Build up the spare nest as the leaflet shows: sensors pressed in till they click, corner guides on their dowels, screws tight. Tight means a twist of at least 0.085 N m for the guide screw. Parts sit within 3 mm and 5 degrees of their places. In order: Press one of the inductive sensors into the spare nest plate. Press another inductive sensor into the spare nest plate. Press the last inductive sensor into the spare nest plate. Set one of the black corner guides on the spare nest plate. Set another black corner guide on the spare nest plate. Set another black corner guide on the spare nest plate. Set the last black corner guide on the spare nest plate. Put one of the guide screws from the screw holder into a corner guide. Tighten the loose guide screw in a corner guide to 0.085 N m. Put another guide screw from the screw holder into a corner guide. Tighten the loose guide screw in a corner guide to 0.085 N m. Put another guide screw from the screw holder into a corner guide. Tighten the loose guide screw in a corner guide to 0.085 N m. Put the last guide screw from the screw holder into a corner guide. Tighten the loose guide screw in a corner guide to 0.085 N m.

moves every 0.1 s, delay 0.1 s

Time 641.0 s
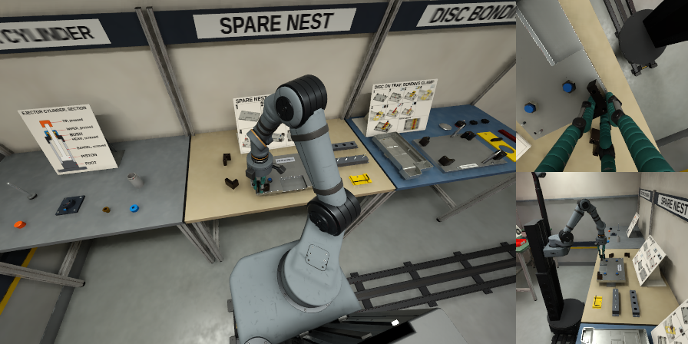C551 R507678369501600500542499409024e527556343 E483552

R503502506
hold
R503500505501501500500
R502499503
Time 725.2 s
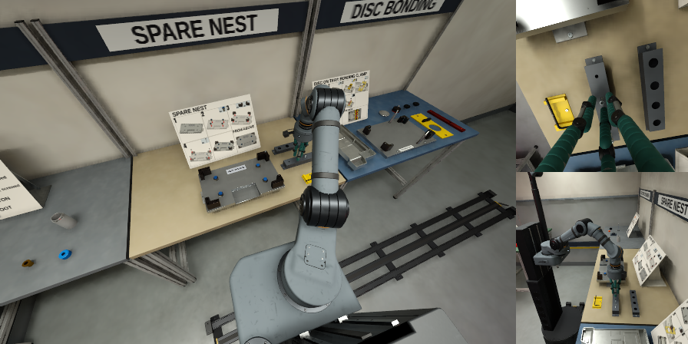C551 R559682422500600500422500562024e553577372 E483552

hold
R500500500500500500476
hold
hold
hold
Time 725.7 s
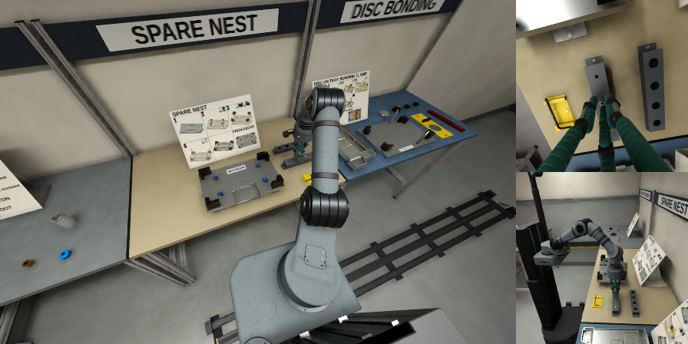C551 R559682422500600500422500562015e553577372 E483552

hold
hold
hold
hold
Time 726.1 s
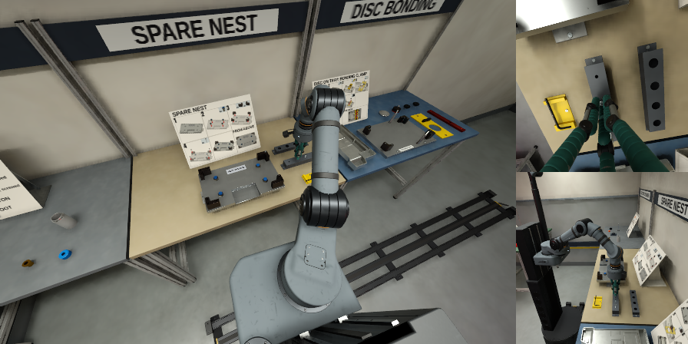C551 R559682422500600500422500562009e553577372 E483552

hold
hold
R500492500
R500482500
R500468499500498500500
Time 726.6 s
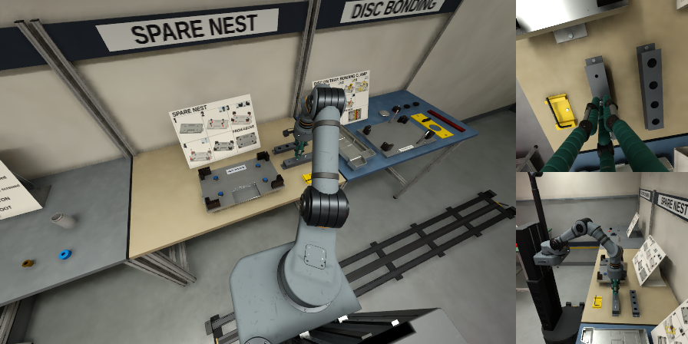C551 R559680422500600500422500562009e553576372 E483552

R499457497500495500500
R496452493500487500500
R492454488499477500500
R489466483499464500500e499481480
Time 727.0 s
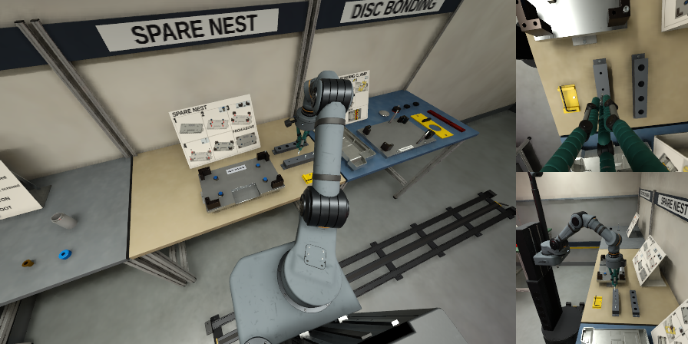C551 R558661420500600501414499550009e552567365 E483552

R487479478499454500500e499483479
R486491475499449500500e498485480
R485498474499447500500
R485500474499447500500
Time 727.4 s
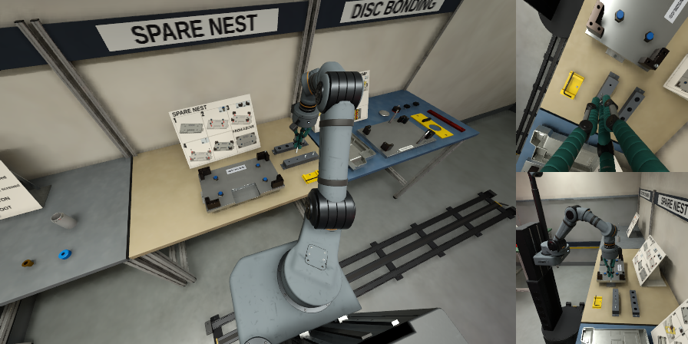C551 R552653410500600501401501483009e551558356 E483552

R485500474499447500500
R485500474499447500500
R485500474499447500500
R485500474499447500500
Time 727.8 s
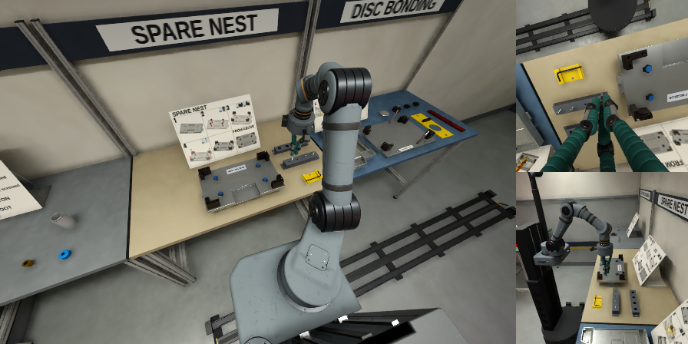C551 R545653399500600501444501417009e550553347 E483552

R485500474499447500500
R485500474499447500500
R485500475499447500500
R486500475499448500500
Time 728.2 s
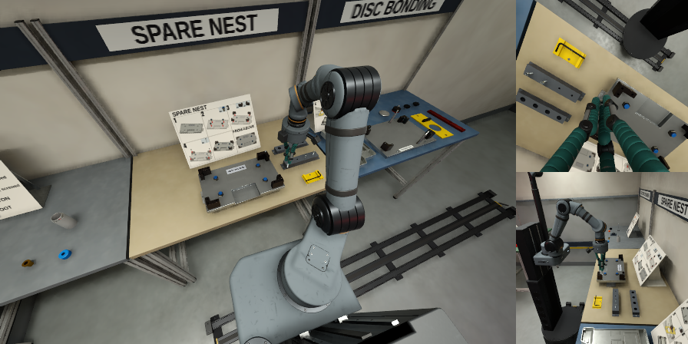C551 R538653388501600501522501403009e549549339 E483552

R486501476499451500500
R488503480499459500500
R492506485499469500500
R496509491499481501500
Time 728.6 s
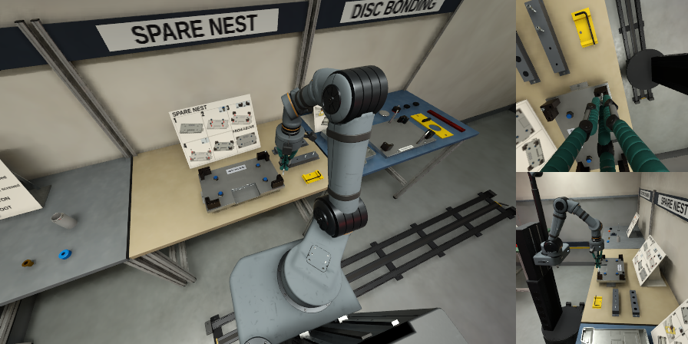C551 R533654378501600500579499438009e548547333 E483552

R498510496500491501500
R499507499
hold
hold
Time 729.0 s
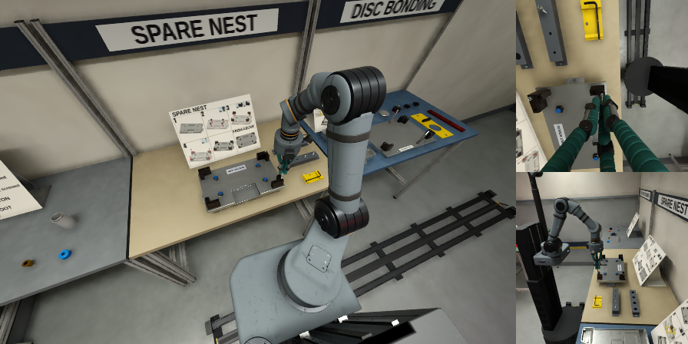C551 R532657376500600500586500449009e547547333 E483552

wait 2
R500501500
R500504501
R501505501
R501505500
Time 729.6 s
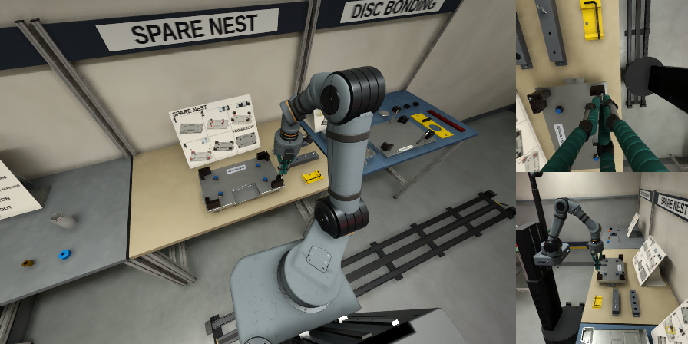C551 R532658377500600500586500449009e547548334 E483552

R500506499
R500506500
R500505500
R500505500
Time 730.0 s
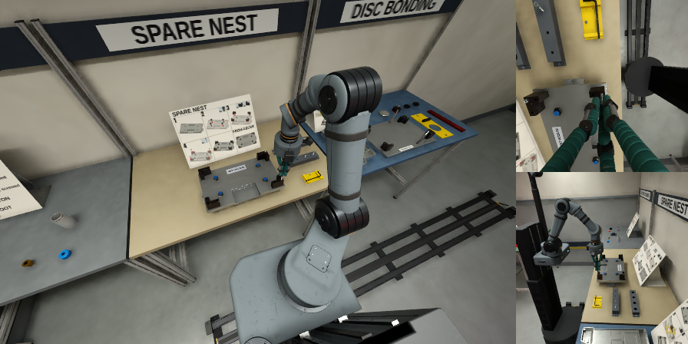C551 R532661377500600500586500449009e547548335 E483552

hold
hold
R500500500500499500500
R500504500500494500500
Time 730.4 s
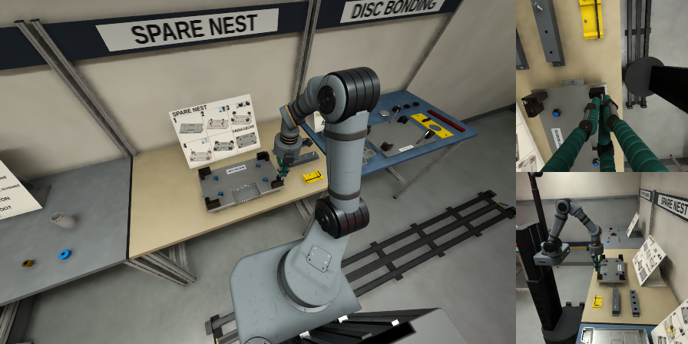C551 R532662377500600500586500449009e547549336 E483552

R500509500500489500500
R500512500500484500500
R500514500500481500500
R499513500501482500500
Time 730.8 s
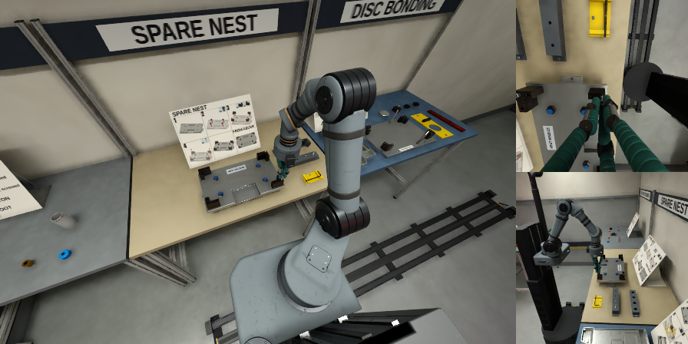C551 R532665377500600500593500463009e546550338 E483552

R499510500501485500500
R500506500500489500500
R500504500500498500500
R500502500500522500500
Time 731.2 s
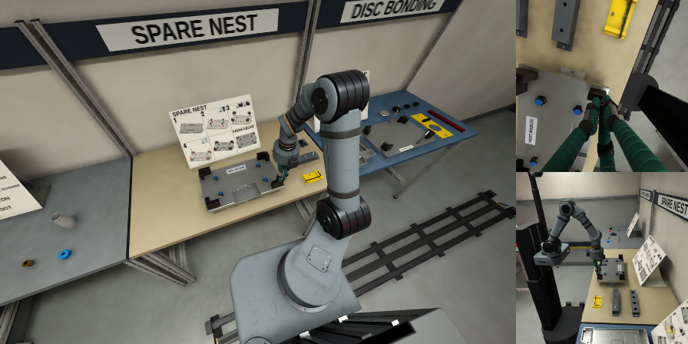C551 R532670377501600500599500484009e545552340 E483552

R500502500500546500500
R500502500500557500500e500501501
R500502500500559500500
R500502500500559501500
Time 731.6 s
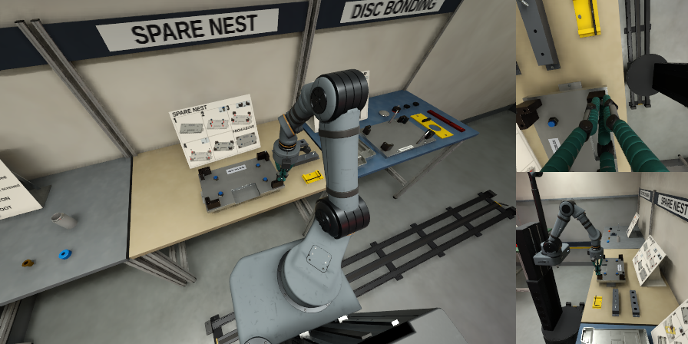C551 R532670377501600501576500435009e545552340 E483552

R500502500499559501500
R500502500499559500500
R500502500499559500500
R500502500500559500500
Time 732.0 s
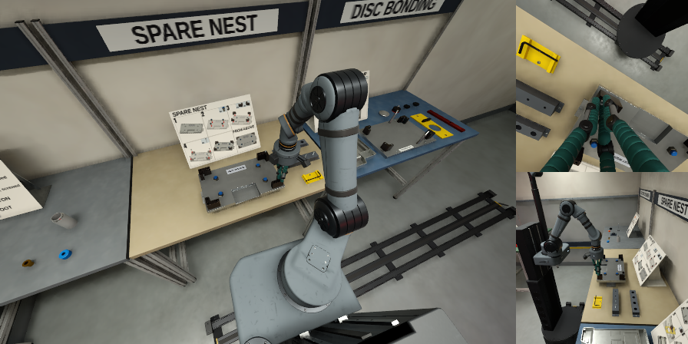C551 R532670377500600500499500400009e544551341 E483552

R500502500500559500500
R500502500500559500500
R500502500500560500500
R500502500500560501500
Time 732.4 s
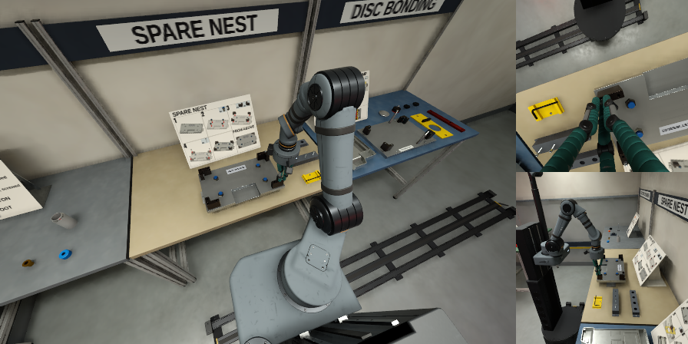C551 R532670377500600501422501437009e543551342 E483552

R500502500500559501500e500501501
R500502500500559500500
R500502500500559500500
R500502500500559500500
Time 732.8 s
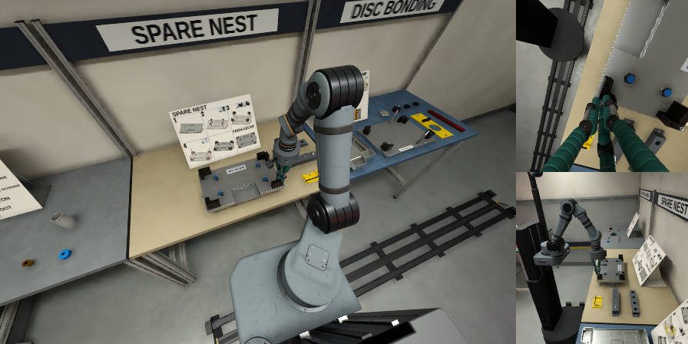C551 R532670377500600501402500521009e542550342 E483552

R500502500500559500500
R500502500500560500500
R500502500500560500500
R500502500500559500500
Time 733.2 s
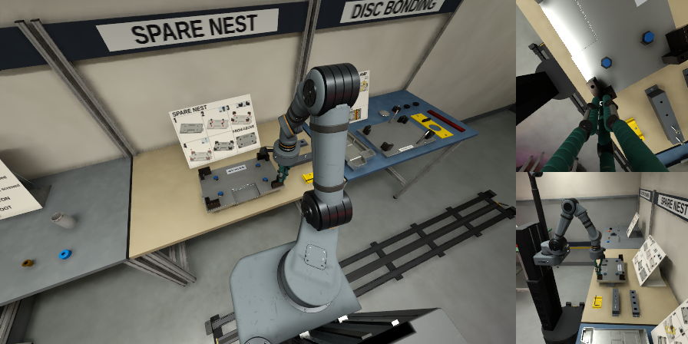C551 R532670377500600501444499583009e540549342 E483552

R500502500500559500500
R500502500500559500500
R500502500500559501500e499500502
R500502500500559501500
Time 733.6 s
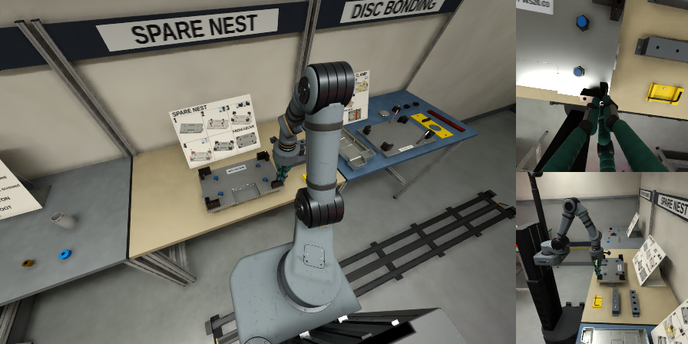C551 R532670377501600501529499596009e537549343 E483552

R501502500500555500500
R500501500499535499500
R500501500499513500500
hold
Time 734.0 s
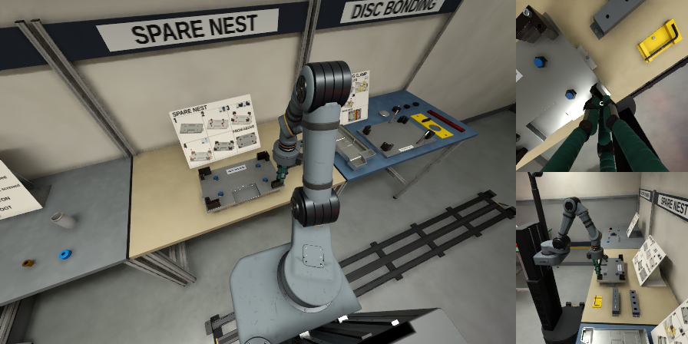C551 R532670377501600501591499542009e537548343 E483552

hold
R500501500500496499514
R500501500500489499510
R500501500500471500500
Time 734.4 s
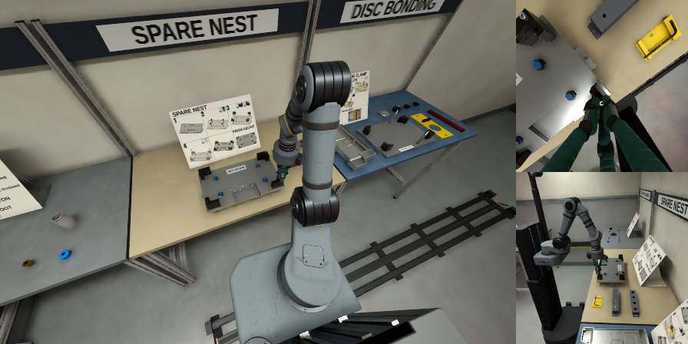C551 R532670377501600500590499543009e536548343 E483552

R501500500500455500500
R501500500500448500500
R500500500500446500500
R499500500500445501500
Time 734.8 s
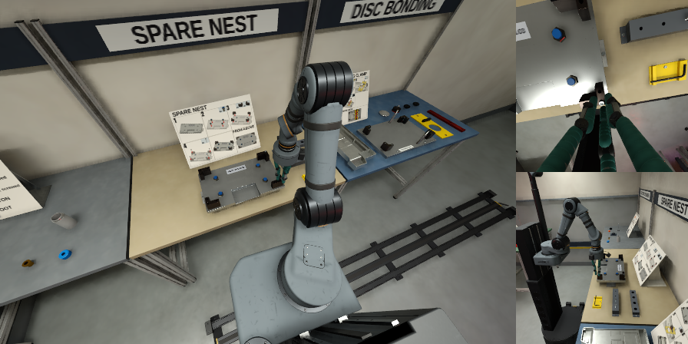C551 R532671377501600500559499580019e537549343 E483552

R500500500500445501500
R500500500500446500500
R500500500500446500500
R500500500500446500500
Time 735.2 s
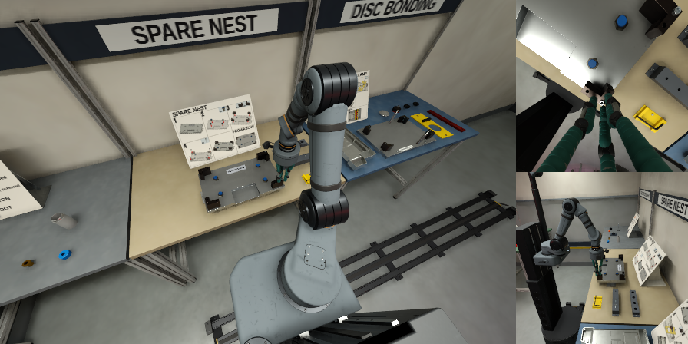C551 R532671377500600501471499596019e539549342 E483552

R500500500500446500500
R500500500500446500500
R500500500499446500500
R500500500499446500500
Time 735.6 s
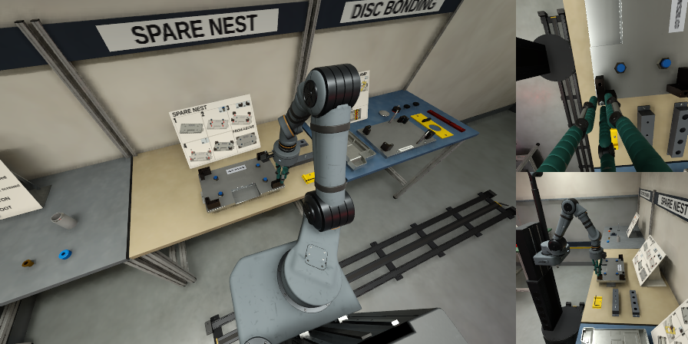C551 R532671377500600501410500543019e541550342 E483552

R500500500500446500500
R500500500500446500500e507503497
R500500500500446500500
R501499500500446501500
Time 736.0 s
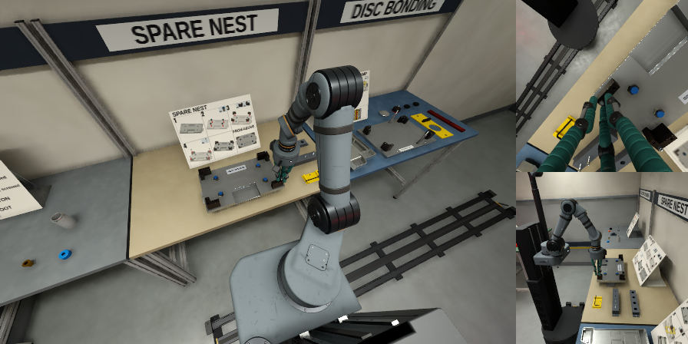C551 R532671377501600501404501473019e543551341 E483552

R500500500499446501500
R499500500499446500500
R499500500500446500500
R500500500500446500500
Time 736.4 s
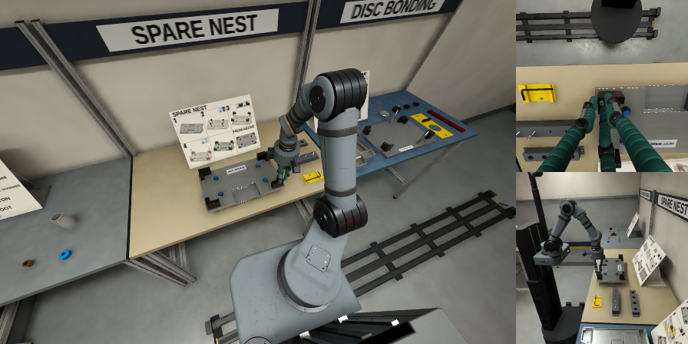C551 R532671377500600500454500411019e544552341 E483552

R501500500500446500500
R500500500500446500500
R500500500500446500500
R500500500500445500500
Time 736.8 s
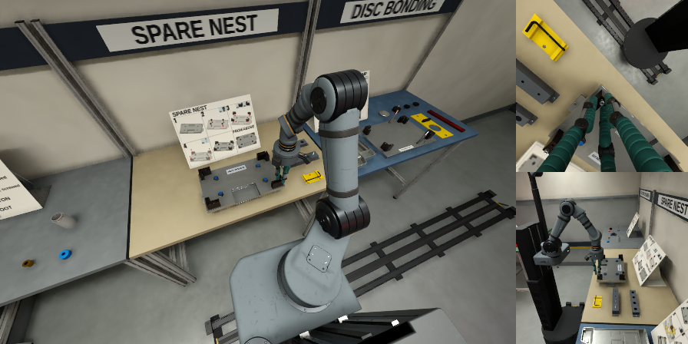C551 R532671377500600500544500410019e545552341 E483552

R500500500500449500500
R500500500500468500500
hold
hold
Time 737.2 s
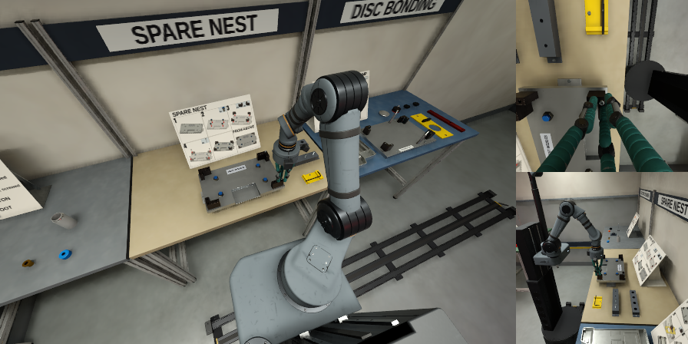C551 R532670377501600500591499458019e545552341 E483552

hold
R500500500500505500481
R500500500500512500500
R500500500500529500500
